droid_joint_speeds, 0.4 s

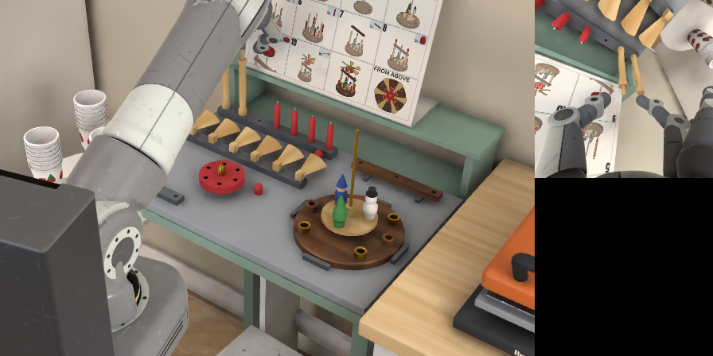R joints 12 60 38 58 -44 49 -98, 898 124 217, 45 20 -87, -28 96 8, 43, tips 0 -34 176, 30 125 157, 0 32 178, -30 125 157. Torso joints 791. Camera -658 -502 1095, 76 28 -59, 35 -94 2

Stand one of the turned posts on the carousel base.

[0.00, 0.04, 0.03, -0.05, 0.01, 0.02, -0.08, 0.72, 0.000, 0.000, 0.000, 0.000, 0.000, 0.000, 0.000, 0.000, 0.000, 0.000, 0.000, 0.000, 0.000]
